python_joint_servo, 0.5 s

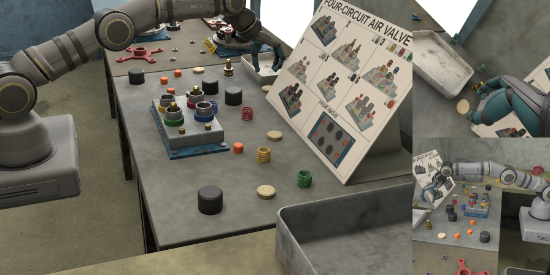R joints -16 63 -8 30 -6 52 22, 707 141 74, 0 0 -100, 100 -8 0, 35, tips 13 15 105, 21 63 106, 6 63 105. Torso joints 509. Base. Camera 222 -1032 562, 22 84 -49, 96 -27 -2
arm.servo_j([-0.283, 1.098, -0.137, 0.529, -0.098, 0.906, 0.379])
arm.gripper.move(0.035)
arm.move_thumb(0.013, 0.015, 0.105)
arm.move_index(0.021, 0.063, 0.106)
arm.move_middle(0.006, 0.063, 0.105)
torso.move(0.509)
base.move(0.000, 0.000, 0.000)

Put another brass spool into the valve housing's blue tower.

arm.servo_j([-0.287, 1.074, -0.139, 0.565, -0.100, 0.892, 0.382])
arm.gripper.move(0.036)
arm.move_thumb(0.013, 0.014, 0.104)
arm.move_index(0.020, 0.063, 0.106)
arm.move_middle(0.006, 0.064, 0.106)
base.move(0.078, -0.005, 0.000)
